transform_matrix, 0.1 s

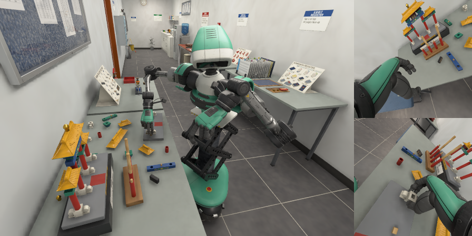R 419 -154 59, 0 -1 -100, 62 78 -1, 23, tips 16 28 124, 25 66 125, 6 66 126, -10 43 56, -22 42 51. L 499 304 295, 0 0 -100, -94 33 0, 46, tips 15 -16 124, 24 -77 126, 6 -78 125, -10 -40 66, -21 -39 59. Base. Camera 920 605 672, -60 -63 -50, -73 68 3
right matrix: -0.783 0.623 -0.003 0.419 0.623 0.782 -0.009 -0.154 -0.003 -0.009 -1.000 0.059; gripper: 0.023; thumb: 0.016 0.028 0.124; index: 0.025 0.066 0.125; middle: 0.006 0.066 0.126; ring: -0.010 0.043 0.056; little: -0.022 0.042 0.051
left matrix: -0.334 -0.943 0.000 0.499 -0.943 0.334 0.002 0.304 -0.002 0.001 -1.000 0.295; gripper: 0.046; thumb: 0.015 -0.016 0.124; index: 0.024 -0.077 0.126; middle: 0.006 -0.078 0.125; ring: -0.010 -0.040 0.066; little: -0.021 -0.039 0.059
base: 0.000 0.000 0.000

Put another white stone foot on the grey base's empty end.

right matrix: -0.785 0.619 0.003 0.418 0.619 0.785 -0.008 -0.154 -0.007 -0.005 -1.000 0.058; gripper: 0.008; thumb: 0.017 0.046 0.119; index: 0.023 0.056 0.122; middle: 0.006 0.058 0.123; ring: -0.010 0.044 0.056
left gripper: 0.047
